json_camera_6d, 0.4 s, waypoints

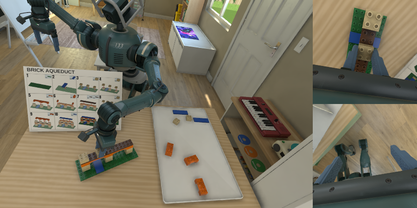R -560 -306 880, -17 73 66, -89 -40 22, 110. L -230 191 693, -34 77 55, -51 -64 58, 30. Base. Camera 1526, 17 -73 -66
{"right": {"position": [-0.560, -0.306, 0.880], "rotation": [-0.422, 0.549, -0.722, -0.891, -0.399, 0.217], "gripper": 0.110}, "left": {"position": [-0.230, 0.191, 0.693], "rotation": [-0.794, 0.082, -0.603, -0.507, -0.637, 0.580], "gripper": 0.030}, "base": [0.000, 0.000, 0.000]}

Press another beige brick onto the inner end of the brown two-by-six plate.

{"right": {"position": [-0.560, -0.304, 0.879], "rotation": [-0.422, 0.551, -0.720, -0.891, -0.400, 0.216], "gripper": 0.110}, "left": {"position": [-0.230, 0.192, 0.693], "rotation": [-0.797, 0.094, -0.597, -0.505, -0.646, 0.572], "gripper": 0.042}, "base": [0.000, 0.000, 0.000]}
